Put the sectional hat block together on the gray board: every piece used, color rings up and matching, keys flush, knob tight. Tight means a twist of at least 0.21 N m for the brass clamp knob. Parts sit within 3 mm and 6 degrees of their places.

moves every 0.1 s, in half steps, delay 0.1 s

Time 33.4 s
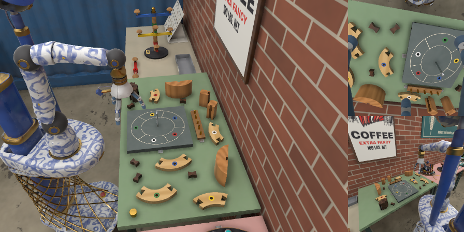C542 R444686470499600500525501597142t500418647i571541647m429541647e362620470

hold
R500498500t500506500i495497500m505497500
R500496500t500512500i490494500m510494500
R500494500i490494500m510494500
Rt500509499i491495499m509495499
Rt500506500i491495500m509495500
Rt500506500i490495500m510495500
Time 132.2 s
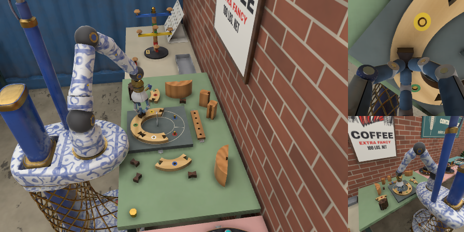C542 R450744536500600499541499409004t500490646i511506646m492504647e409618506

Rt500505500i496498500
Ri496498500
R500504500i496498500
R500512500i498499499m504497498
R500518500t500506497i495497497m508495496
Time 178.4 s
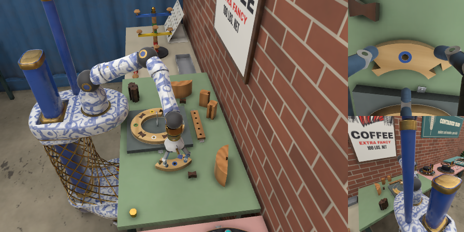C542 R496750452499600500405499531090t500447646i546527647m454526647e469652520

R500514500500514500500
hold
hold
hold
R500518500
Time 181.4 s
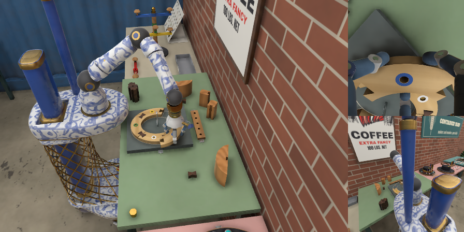C542 R497745488500600499412500452062t500464645i531518645m459521647e458635541

R504488591502448501500e468478543
R501490591502448501500t499509498i487501498
R503490592502446501500
R503488589500448500500
R503488589500448500500
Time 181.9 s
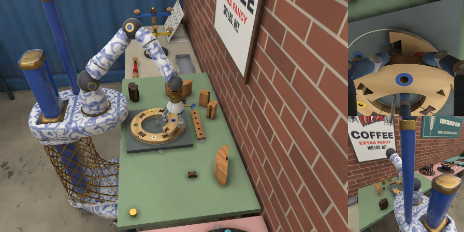C542 R498742515500600500450499413062t500464645i531518646m459521647e447628554

R503490592502448501500
R504490591502448501500t499509498i488502498
R503494582500450500500
R502514558500454500500
R502534532502460501500
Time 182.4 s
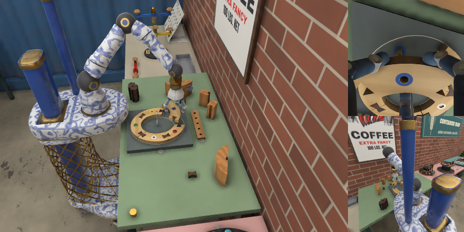C542 R499740536500600499491499400063t500464645i531518646m459521647e442625559

R500538513502472501500
R500530503501484498500
R498516499t499508497i488502497
hold
hold
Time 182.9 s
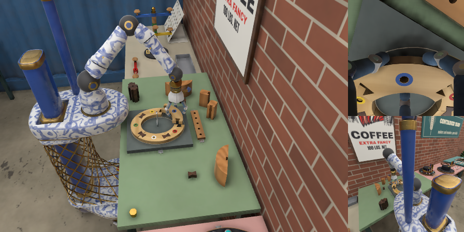C542 R499748538500600500509500400063t500464645i530518646m459521647e445628559

Rt499508498m525486493
R500498500500498500500
R504502501499488502500
R506506502496480502500
R504506501497484500500
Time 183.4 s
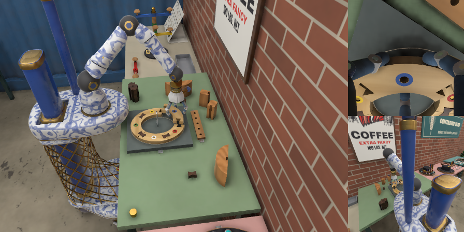C542 R500748538499600499515499401063t500464645i530518646m459521647e445628559

R502506501
R500506500
R500508500
R498508499
R498510499
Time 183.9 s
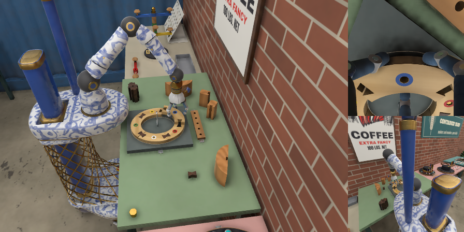C542 R500750539499600498520498402063t500464645i530518646m459522647e446629559

R500510500
R500510500
R500510500
R498510499
R500510500
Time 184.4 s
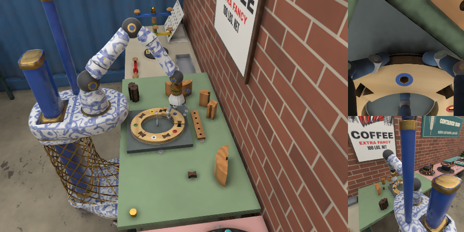C542 R500753539499600498520499402063t500464645i530518646m459522647e448631559

R500510500t499506498i491502498m519490495
R500506500t500502499i497501499m507496499
Rt500499500i501500500m499500500
Rt500498500i501501500m499500500
Rt500498500i502501500m499500500
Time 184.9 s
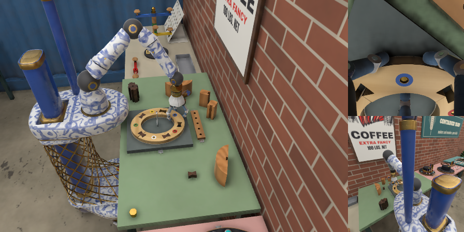C542 R500755538499600498520498402065t500463645i531518646m457523647e449632559

Rt500497500i502502500m499501500
Rt500492500i507504500m496503500
Rt500491501i509505501m495504500
Rt500492501m497503500
Rm500501500
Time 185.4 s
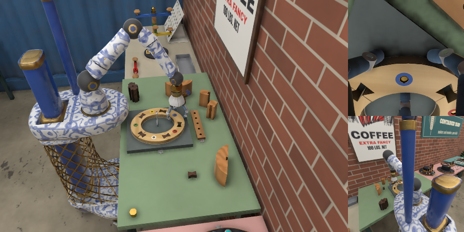C542 R500755539499600498520498402082t500454646i540523646m453526647e449632559

Rt500498501m503500500
Ri501501500m504499500
Rm504498500
hold
Ri501500500m502499500
R500498500
R500488500
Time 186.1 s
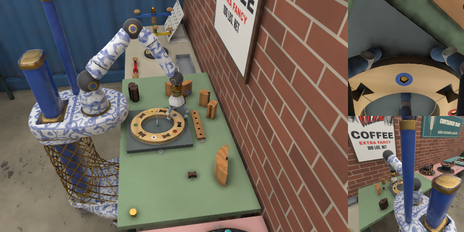C542 R500755539499600498520498402082t500452647i542524647m457525647e449632559

R500476500e487492510
R498468499e482488509
R500464500e482482503
R500452497499504502500e478476498
R502444488499510502500t500503500i497499500m502499500e477474494
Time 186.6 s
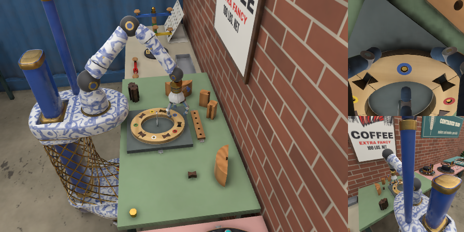C542 R500746538499600498519498402082t500452647i542524647m457525647e444628560

R507458457500514500500t500508500i493496500m507496500e492484481
R513480420500516500500t500512500i490494500m510494500
R516496397500518500500t500512500i490494500m510494500
R515504392500518500500t500512500i490494500m511494500
R515506392500518500500t500513500i489494500m511494500
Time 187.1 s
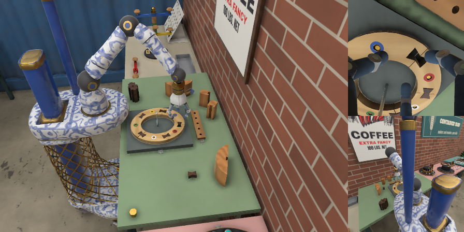C542 R503741518499600498504499400056t500466647i531518647m468518647e448627551

R515506389500516500500t500506500i490494500m511494500
R516506390500516500500t500506500i495497500m505497500
R515506389500518500500t500502500i499499500
R516506390501518498500t500507498i494497497m506496497
R516506390500516497500t500501500i498499500m502499500
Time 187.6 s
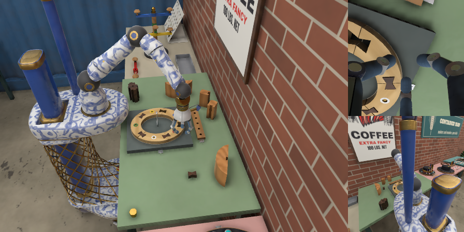C542 R507742492498600499489499401037t500475647i523513647m477514647e456632538

R514506390498516499500e532538441
R514506390498518499500e529544439
R515506392500518500500e524544432
R515504389501518498500e520548424
R515504392500516497500
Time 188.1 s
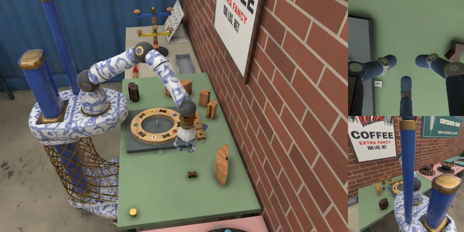C542 R511744460498600501472500404033t500476647i521512647m479513647e466645516

R515508394498516499500
R513520413498516499500
R510532433500516497500
R507536462500512497500
R503534484498508499500
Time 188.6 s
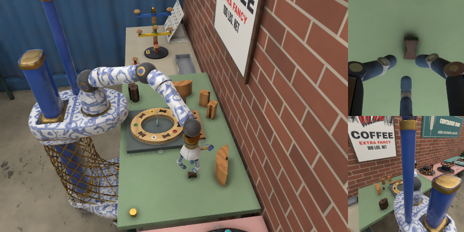C542 R514749439499600501460500409033t500476647i521512647m479513647e467658500

R503520497
R500506500
hold
hold
R500516500
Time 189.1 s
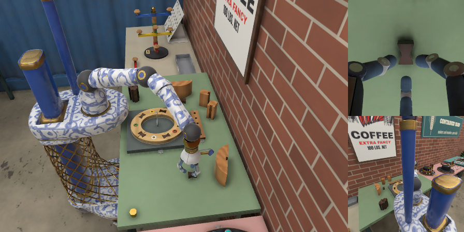C542 R514753438499600500457500410033t500476647i521512647m479513647e468661498

R500530500
R500534500
R499528502
R497516500
hold
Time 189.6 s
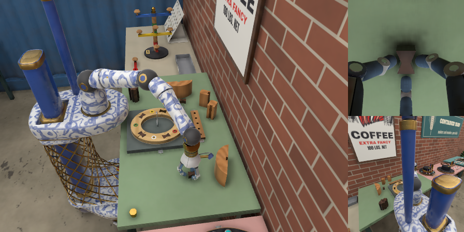C542 R514760438499600500457500410033t500476647i521512647m479513647e468665498

R500500500
Rt500503500i497499500m503498500
Rt500505500i495497500m505497500
Rt500505500
Rt500505500i495497500m505497500
Rt500505500i495497500m505497500
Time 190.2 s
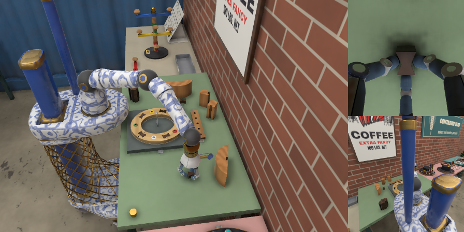C542 R514760438499600500457500410024t500480647i517510647m483510647e468665498

Rt500505500i495497500m505497500
Rt500505500i495497500m505497500
Rt500504498i495497497m505497497
Rt500511494i486492491m514492491
Rt500517490i478487485m522487485
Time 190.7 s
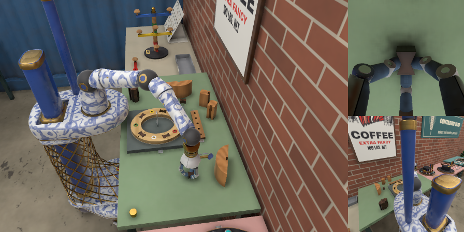C542 R514760438499600500457500410016t500484647i514508647m487508647e468665498

R500498500t500519489i476486483m523486484
R500492500
R500484500500498500500
R500466500500488500500
R498450506500478500500
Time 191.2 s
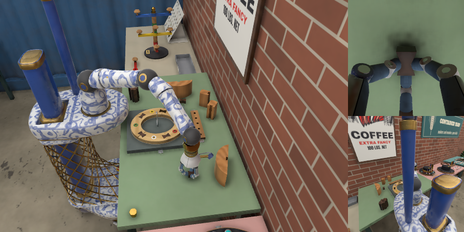C542 R514758438499600500458500409013t500485646i513508646m488507646e468664498

R495452529500470500500
R492462555500464500500
R490474577500462500500
R488482585502462501500e493448563
R487486590502460501500
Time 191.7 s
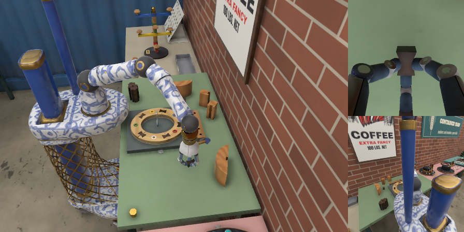C542 R512748448500600500484500401013t500485646i513508646m488507646e466651506

R487486590502462501500
R487486590502462501500
R487486590500462503500
R488486588499462502500
R488486588500462500500
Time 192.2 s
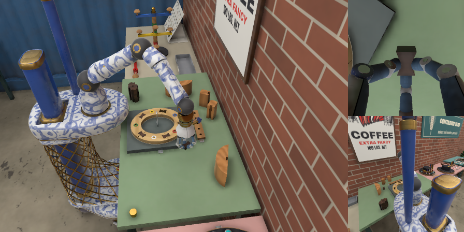C542 R509744475499600500524500403013t500485646i513508646m488507646e460635524

R486486588502462501500
R487486590502462501500i477485484m523487485
R487486590502462501500
R488486588502462501500e471474543
R488486585500462500500
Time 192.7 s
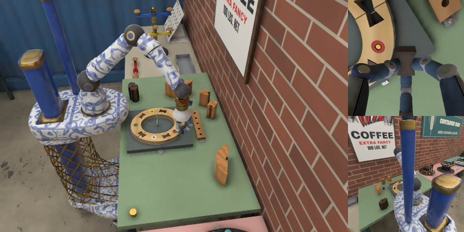C542 R505740498500600500556500417013t500485646i513508646m488507646e452626536

R489490581500462500500
R490510561502466501500
R494532536502470501500
R499538514499478502500
R499530504500486500500
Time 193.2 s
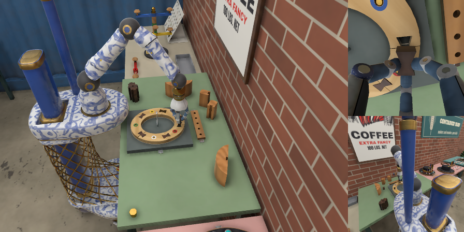C542 R503743514499600500579501439013t500485646i513508646m488507646e450625540

R500518500
hold
R500500500
hold
hold
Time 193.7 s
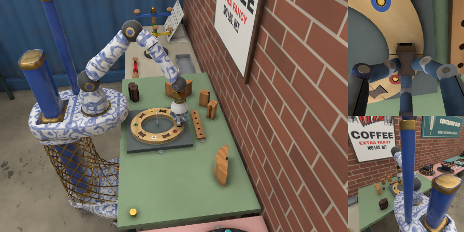C542 R503747514499600500582501442013t500485646i513508646m488507646e451626540

hold
R500500500
R500504500
R500506500
R500508500
R500508500
R500508500
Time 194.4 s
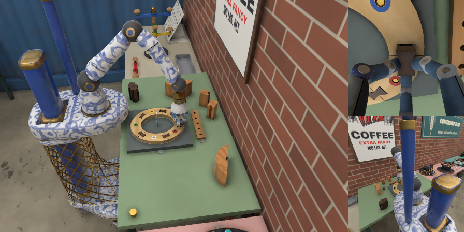C542 R503748515499600500581501442013t500485646i513508646m488507646e451627539

R500508500
R500508500
hold
hold
hold
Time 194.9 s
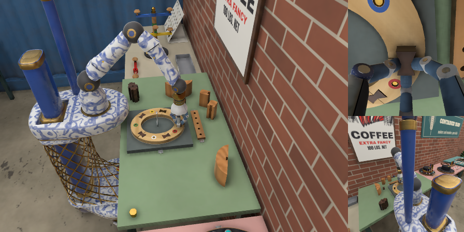C542 R503749515499600500581501442013t500485646i513508646m488507646e452628539

Rt500514493i482488489m517490490
Rt500505498i494496497m506496497
Rt500499500i501500500m499500500
Rt500499500i501501500m499501500
R500502500t500499500i501501500m499501500
Rt500498500i501501500m498501500
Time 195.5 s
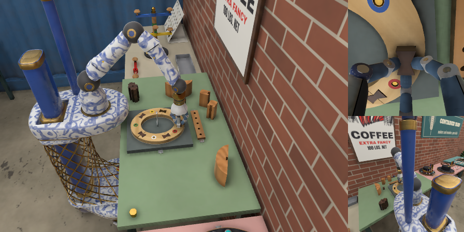C542 R503750515499600500581501442018t500483647i515509647m486508646e452628539

Rt500497499i502501499m497502499
hold
Ri502501500m498501500
Rm498501501
R500496500t500500501
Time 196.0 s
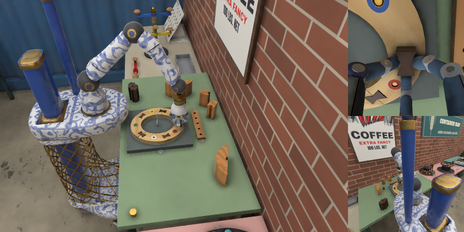C542 R503750515499600500581501442024t500480646i517510646m483510646e453628539

R500484500
R500474500t500500501
R500474500
R500480500t500499500
R501490508
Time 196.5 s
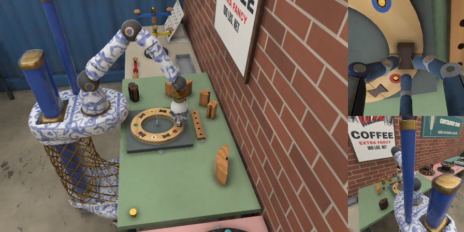C542 R503745515499600500581500442025t500480647i517510646m483510647e450625540

R501498518
R502500517
hold
hold
Rt500503500i498499500m502498500
Rt500505500i496498500m504497500
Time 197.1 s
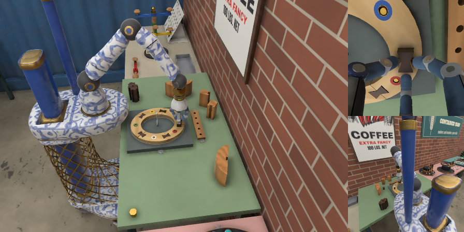C542 R503744517499600500581500442025t500479647i517510646m483510647e450625541

Rt500505500
Rt500505500i496497500m505498500
Rt500505500i496497500m505498500
Rt500505500i496497500m505498500
Rt500505500i495498500m505497500
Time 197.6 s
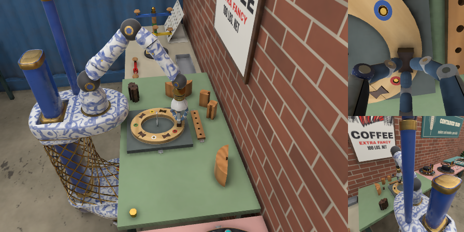C542 R503744517499600500581501442013t500486647i513507647m488507647e450625541

Rt500505500i495498500m505497500
Rt500505500i495498500m505497500
Rt500505500i495497500m505497500
Rt500502499i498498499m503498499
R500508500t500505497i494496496m506496496
